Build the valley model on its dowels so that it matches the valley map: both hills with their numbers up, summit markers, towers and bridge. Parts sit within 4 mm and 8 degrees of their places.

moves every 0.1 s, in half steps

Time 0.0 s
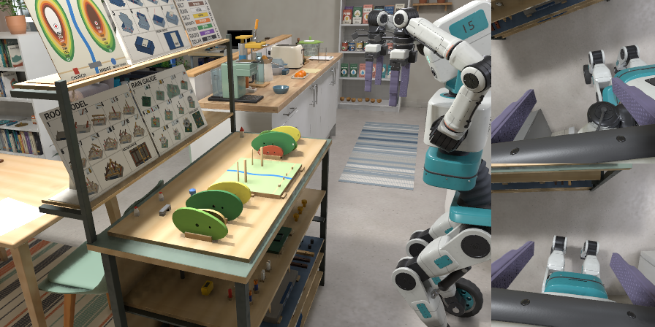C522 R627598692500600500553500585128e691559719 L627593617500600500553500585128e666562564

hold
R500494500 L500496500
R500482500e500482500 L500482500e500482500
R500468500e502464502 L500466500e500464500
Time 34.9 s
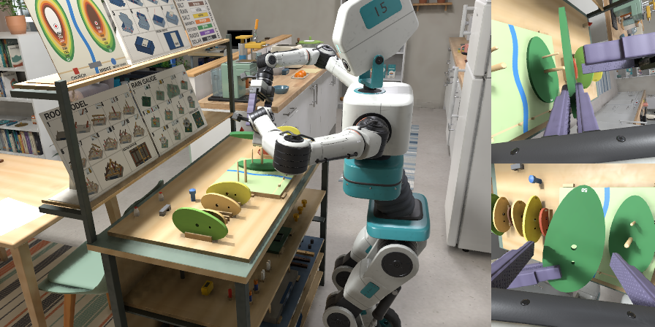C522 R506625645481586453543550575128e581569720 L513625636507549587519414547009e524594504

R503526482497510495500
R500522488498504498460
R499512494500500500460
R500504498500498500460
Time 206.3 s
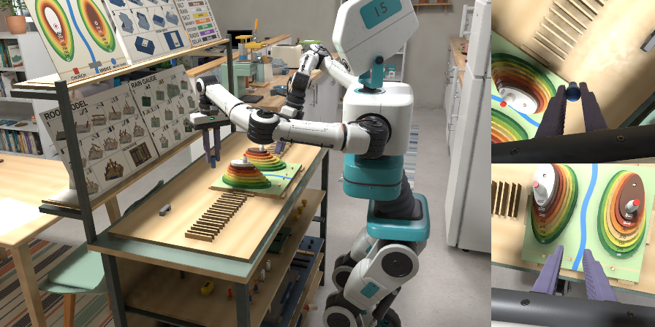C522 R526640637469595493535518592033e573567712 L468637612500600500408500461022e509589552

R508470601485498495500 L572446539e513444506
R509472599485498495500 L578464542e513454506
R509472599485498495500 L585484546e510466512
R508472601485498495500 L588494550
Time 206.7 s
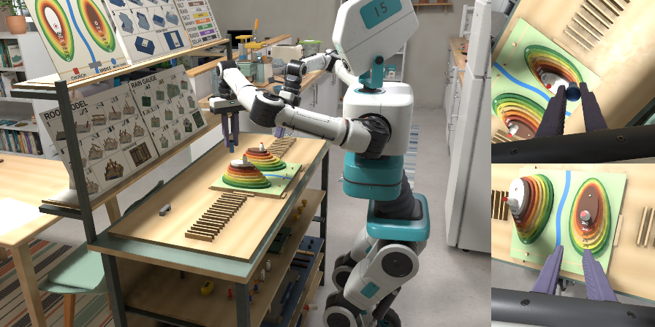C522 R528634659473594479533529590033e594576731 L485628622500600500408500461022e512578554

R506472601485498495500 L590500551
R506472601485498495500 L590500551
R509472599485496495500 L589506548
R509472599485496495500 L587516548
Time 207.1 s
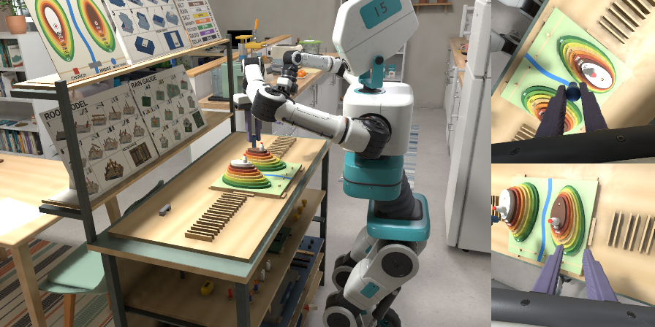C522 R530626685477591465532541585033e612587740 L508629634500600500408500461022e514576562

R507478595485498493500e533512508 L583532545
R505484586487498494500 L577546544
R502494565489498496500 L572558541
R502504543491500496500 L570564539500500500500
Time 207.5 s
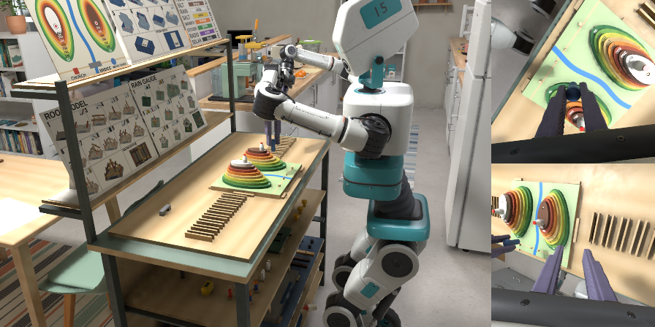C522 R531623701480587455533549581033e615589741 L523638643500600500408500461022e514578569

R502506521496500499500 L569566537
R501506506 L565562536
R498504500 L554554528
R498502500500500498500 L539544521
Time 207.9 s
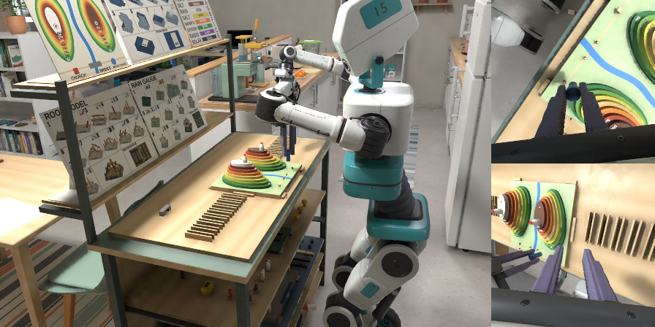C522 R531624703481586453533550580033e616590741 L537652650500600499408499461022e516583579

L522530512
R500500500500500500500 L508516503
L502506500
hold
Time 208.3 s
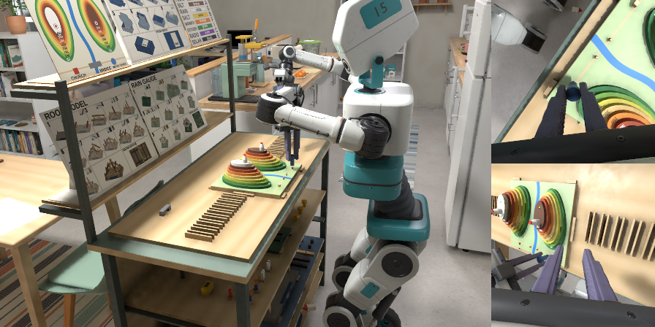C522 R531625703481586453533550580033e615590741 L540657652500600500408500461022e516585581

hold
hold
L500500500
L500502500
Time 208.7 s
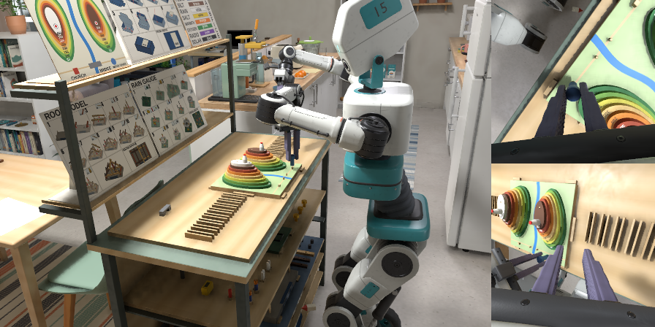C522 R531625703481586453533550580033e615590741 L540657652500600500408500461022e516585581

L500506500
L500510500
L500514500
L500516500
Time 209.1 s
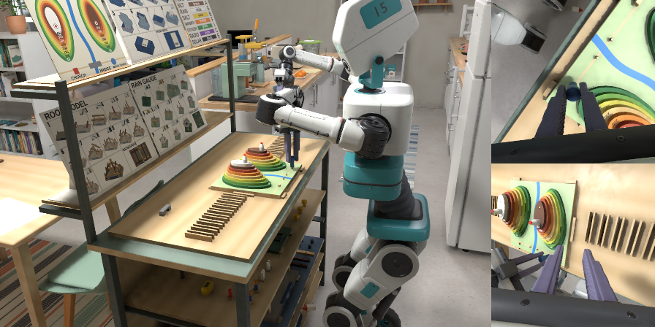C522 R531625703481586453533550580033e615590741 L540659652500600500408500461022e516587581

L500514500
L500510500502500500516
hold
L500502500500500500500
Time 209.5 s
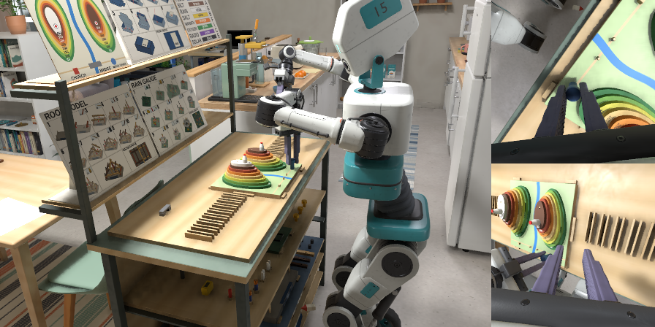C522 R531625703481586453533550580033e615590741 L540661652500600500408500461022e516588581

hold
hold
hold
L500496500
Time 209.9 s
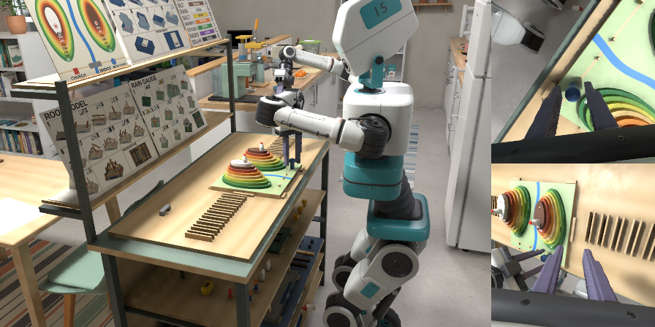C522 R531625703481586453533550580033e615590741 L540661652500600500408500461038e516588581

L500486500
L498472500500498502500
L494452497502494502500
L487436492501490504500
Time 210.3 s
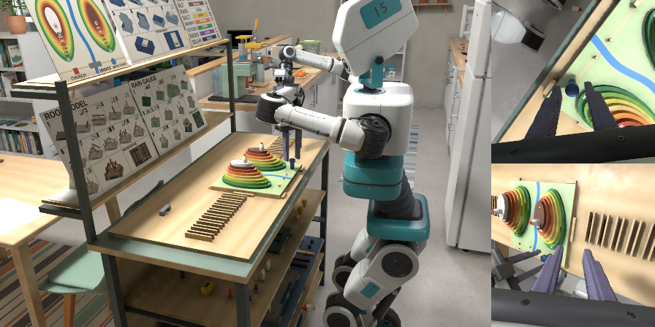C522 R531625703481586453533550580033e615590741 L540655652499600501409499459038e516584580

L469438480501486506500
L449446468501484506500
L430460457503482507500
L420470449503482507500
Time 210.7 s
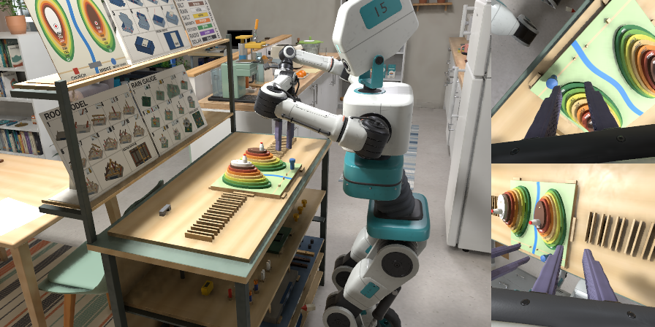C522 R531625703481586453533550580033e615590741 L529642645494600502415496448038e515578571

L416474446503482507500
L414476446503482507500
L412478446503482507500
L412484446503482507500e498492441
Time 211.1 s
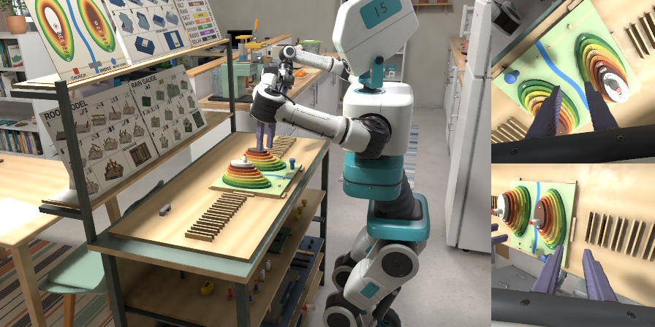C522 R531625703481586453533550580033e615590741 L510637633489599504423494436038e513577556

L412490446503482509500
L412494446503482509500
L413498444503482507500
L413500444505482507500
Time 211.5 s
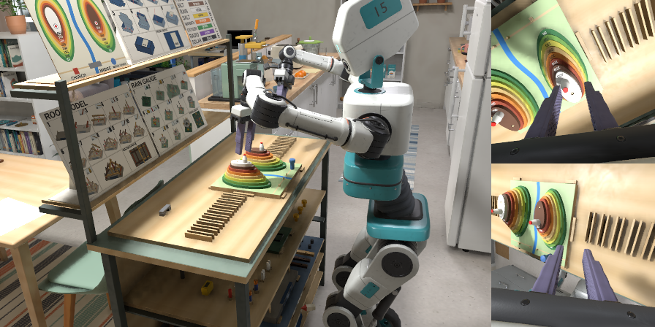C522 R531625703481586453533550580033e615590741 L490635620483599504433492426038e512577544

L410500445505482507500
L412500446505482507500
L414504446505484507500
L414508446506484509500
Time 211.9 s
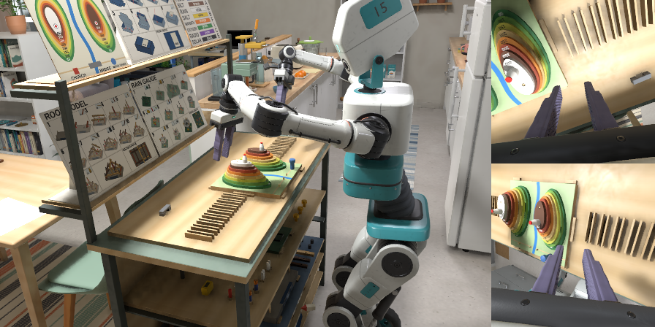C522 R531625703481586453533550580033e615590741 L471636608478597506444492417038e513580535

L416518446507482507500
L418530449507482507500
L421544451505482507500
L423550454507482507500
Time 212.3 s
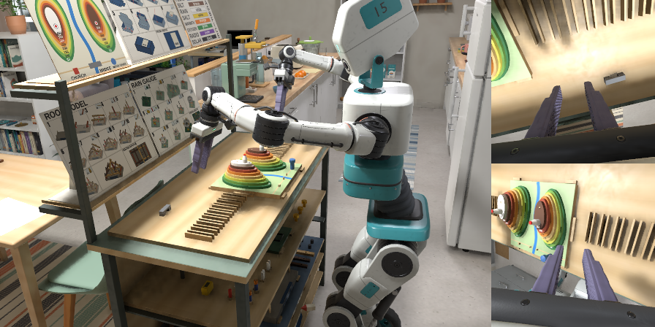C522 R531625703481586453533550580033e615590741 L452642596472596507456494410038e513586530

L425552454507482507500
L425554452507484507536
L429554457507484507500
L434552460507484507500
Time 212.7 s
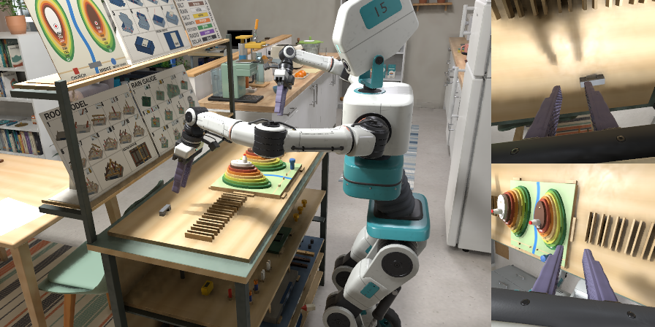C522 R531625703481586453533550580033e615590741 L435654586467594508469498405040e512593528

L448544470505490505500
L462534483503494505500
L479520494
L494510499502498502500
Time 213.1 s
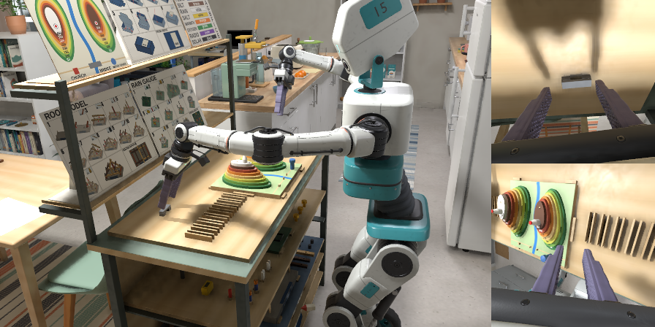C522 R531625703481586453533550580033e615590741 L427662581464593509474499403074e511598530

L498502502
hold
hold
hold
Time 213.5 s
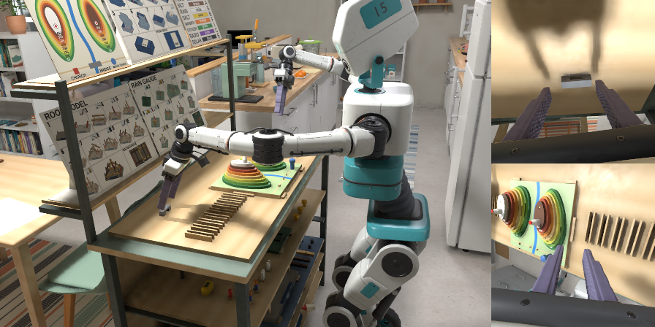C522 R531625703481586453533550580033e615590741 L426663581464593509475500403074e511598530

hold
hold
hold
hold
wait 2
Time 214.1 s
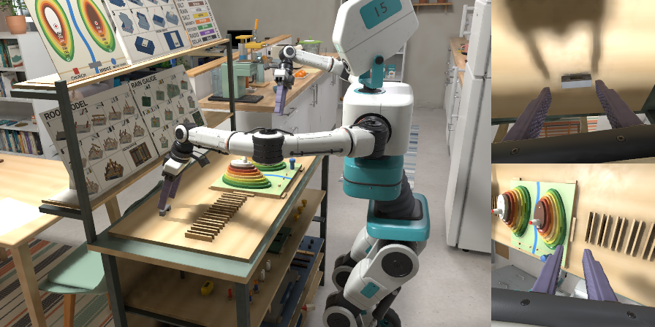C522 R531625703481586453533550580033e615590741 L427663581464593509475500403074e511598530

hold
hold
hold
hold
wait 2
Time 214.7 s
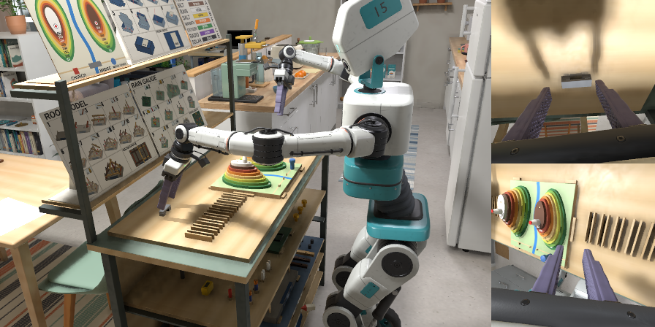C522 R531625703481586453533550580033e615590741 L426663581464593509475500403074e511598529

L499506496500506500500
L497512493500512500500
L493522493500512500500
L491530496500508500500
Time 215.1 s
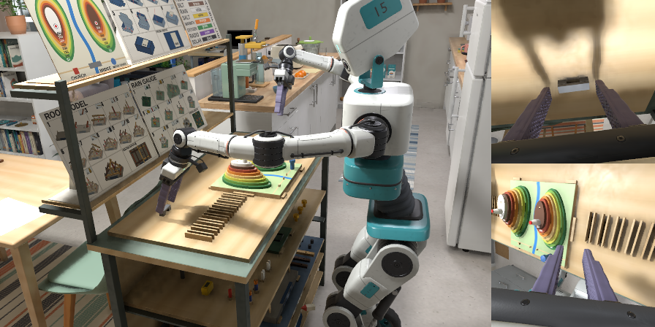C522 R531625703481586453533550580033e615590741 L425666580465593512468500405074e511600529

L490526500500504500500
L493516503
hold
hold
L500500500500500500460
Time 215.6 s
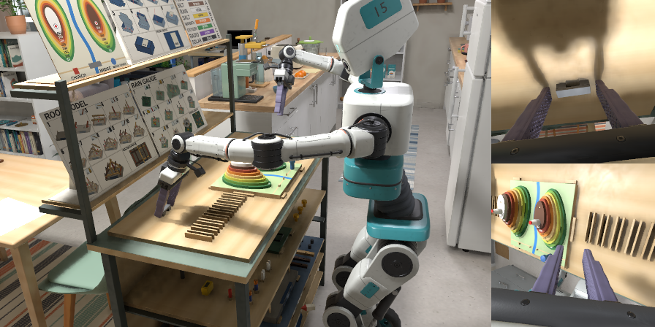C522 R531625703481586453533550580033e615590741 L424669580465593512467500406074e511602530

L500500500500500500460
L500500500500500500460
L500500500500500500460
L500500500500500500490
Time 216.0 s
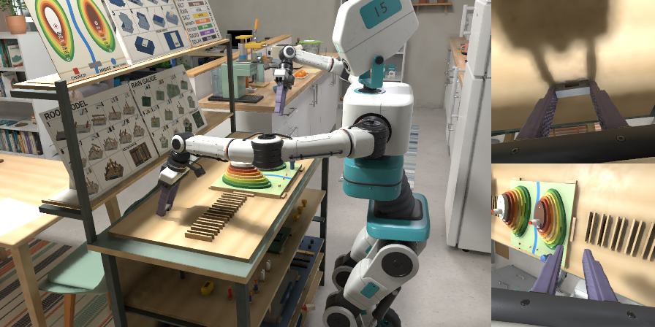C522 R531625703481586453533550580033e615590741 L424669580465593512467500406053e511602530

L500500500500500500490
L500500500500500500490
L502492500
L508482503e501484496
L520466512
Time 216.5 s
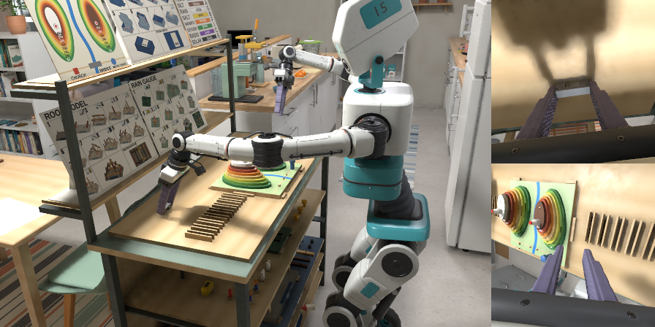C522 R531625703481586453533550580033e615589741 L425667581465593512467500406053e511600530

L537452519
L554440526
L565434532500502498500
L569432535
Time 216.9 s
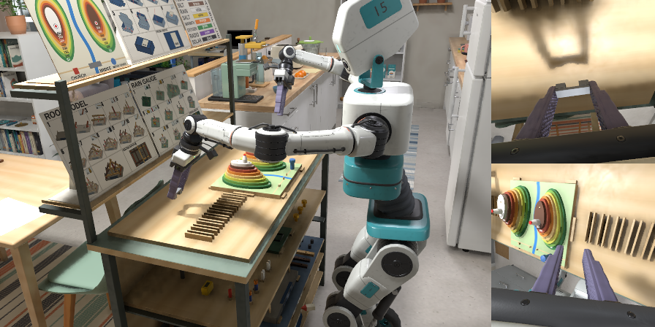C522 R531625703481586453533550580033e615589741 L436655586464593512466500406053e513593524

L571432535
L573436535
L575440538498502498500
L578452540
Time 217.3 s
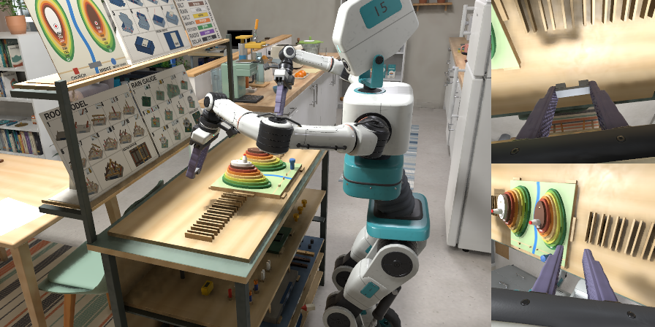C522 R531625703481586453533550580033e615589741 L452640594464593513466500406053e515586522

L584466541e508468503
L588482544e505474507
L592494545500502498500
L593500547
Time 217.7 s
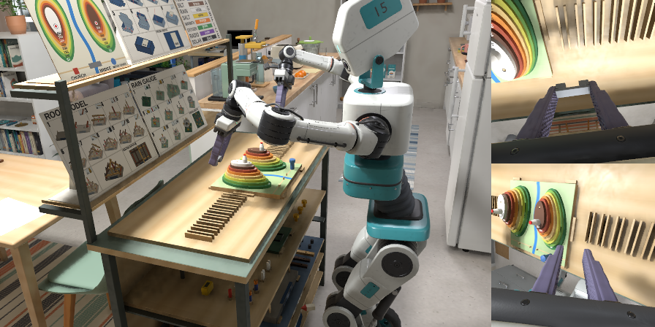C522 R531625703481586453533550580033e615589741 L472635604465593513465499406053e516581524

L593502547
L593502547
L593504547500502500500
L590516545
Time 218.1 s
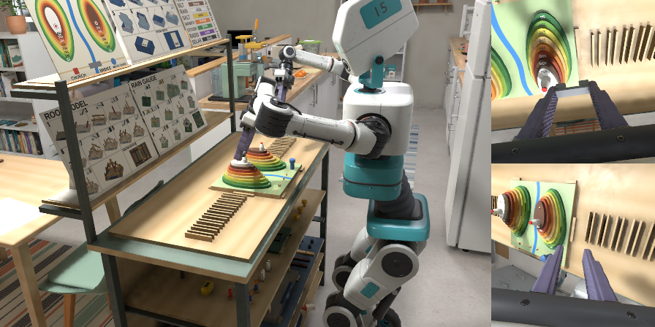C522 R531625703481586453533550580033e615589741 L493636614465593513464499407053e515578531

L586530542500502498500e493488550
L582542541
L580550539
L580556539
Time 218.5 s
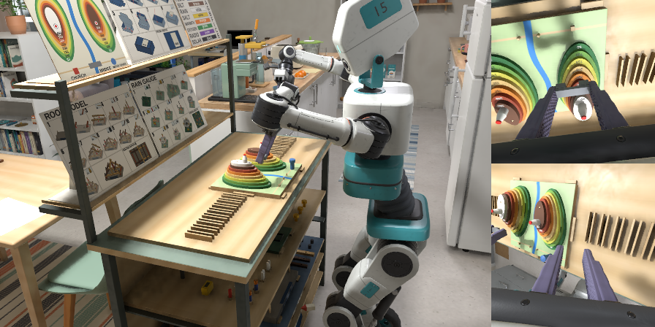C522 R531625703481586453533550580033e615589741 L511645624465593513464499407053e513577543

L578556540500502500500
L571554535
L560550529
L541540520
